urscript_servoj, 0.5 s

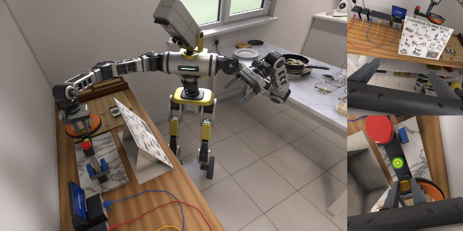R joints 98 45 -86 50 -91 101 -28, 554 -410 263, 0 1 -100, 56 -83 -1, 25. L joints 23 62 25 131 -66 92 -2, 327 237 380, 40 -70 -59, -84 -54 8, 110. Torso joints 408. Base. Camera 1060 166 849, -74 -21 -64, -23 97 -5
servoj([1.7178, 0.7858, -1.5055, 0.8804, -1.5894, 1.7690, -0.4962]) # right
rq_move(198) # right
servoj([0.4060, 1.0783, 0.4403, 2.2842, -1.1581, 1.6002, -0.0376]) # left
rq_move(0) # left
set_torso([0.408])
set_base([0.000, 0.000, 0.0000])

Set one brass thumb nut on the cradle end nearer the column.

servoj([1.7087, 0.7843, -1.4900, 0.8878, -1.6132, 1.7713, 0.6253]) # right
rq_move(254) # right
servoj([0.4067, 1.0789, 0.4385, 2.2833, -1.1583, 1.5995, -0.0379]) # left
set_base([0.000, 0.000, -0.0004])
